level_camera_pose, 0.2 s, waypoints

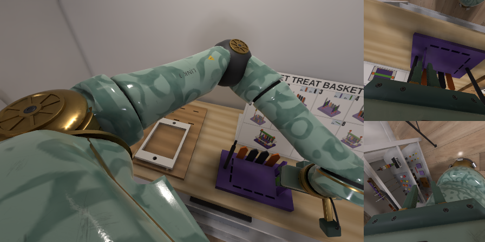R 241 833 -273, 21 76 62, -37 65 -67, 34. L 304 456 179, 12 94 32, -95 2 31, 13. Base. Head 54 47. Camera 1370, 0 73 69, 100 0 0
R560708182521576562463565433034 L576614295512594532405502531013 B500500500 E500500

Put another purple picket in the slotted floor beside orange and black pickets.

L576604295512594532405502531013
